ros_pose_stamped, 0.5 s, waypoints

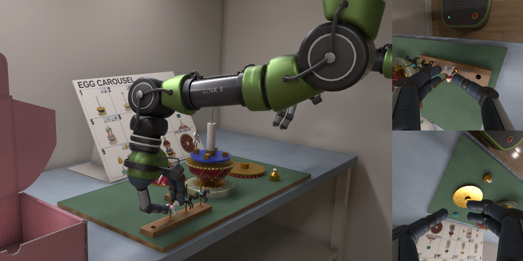R 487 -240 143, 28 20 -94, -58 82 0, 30, tips 0 -24 130, 12 23 131, -12 23 131. L 445 273 53, -1 -42 -91, 0 91 -42, 20, tips 0 -1 140, 12 -38 147, -12 -38 147. Base. Camera -168 923 422, 62 -75 -22, -77 -64 3
right_pose: {position: {x: 0.4870, y: -0.2402, z: 0.1434}, orientation: {x: -0.298, y: 0.939, z: 0.053, w: 0.166}}
right_gripper: {position: 0.0303}
right_thumb: {thumb_x: 0.0000, thumb_y: -0.0244, thumb_z: 0.1298}
right_index: {index_x: 0.0115, index_y: 0.0231, index_z: 0.1310}
right_middle: {middle_x: -0.0115, middle_y: 0.0228, middle_z: 0.1309}
left_pose: {position: {x: 0.4452, y: 0.2729, z: 0.0530}, orientation: {x: -0.001, y: -0.976, z: 0.218, w: 0.003}}
left_gripper: {position: 0.0198}
left_thumb: {thumb_x: 0.0000, thumb_y: -0.0009, thumb_z: 0.1405}
left_index: {index_x: 0.0115, index_y: -0.0379, index_z: 0.1469}
left_middle: {middle_x: -0.0115, middle_y: -0.0377, middle_z: 0.1465}
base: {forward: 0.0000, left: 0.0000, turn_left: 0.000}

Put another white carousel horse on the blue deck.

right_pose: {position: {x: 0.4865, y: -0.2403, z: 0.1436}, orientation: {x: -0.298, y: 0.939, z: 0.053, w: 0.166}}
right_gripper: {position: 0.0301}
right_thumb: {thumb_x: 0.0000, thumb_y: -0.0249, thumb_z: 0.1298}
right_index: {index_x: 0.0115, index_y: 0.0235, index_z: 0.1313}
right_middle: {middle_x: -0.0115, middle_y: 0.0229, middle_z: 0.1308}
left_pose: {position: {x: 0.4448, y: 0.2734, z: 0.0453}, orientation: {x: -0.002, y: -0.976, z: 0.216, w: 0.002}}
left_gripper: {position: 0.0160}
left_thumb: {thumb_x: 0.0000, thumb_y: -0.0050, thumb_z: 0.1374}
left_index: {index_x: 0.0115, index_y: -0.0337, index_z: 0.1464}
left_middle: {middle_x: -0.0115, middle_y: -0.0332, middle_z: 0.1465}
base: {forward: -0.0001, left: 0.0000, turn_left: 0.000}
